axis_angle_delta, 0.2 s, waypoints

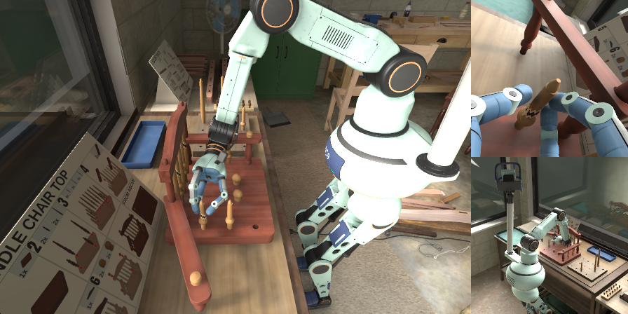R 510 244 118, 24 89 -38, 97 -26 0, 14, tips 0 -28 146, 7 4 147, -7 4 147. Base. Camera 439 707 633, -3 -79 -61, -100 3 1

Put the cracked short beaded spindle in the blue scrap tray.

position: 0.0 0.0 0.0; gripper: 0.0; thumb: 0.0 0.5 0.0; index: -0.2 -0.1 0.0; middle: 0.4 -0.2 0.0
base: 0.0 0.0 0.0
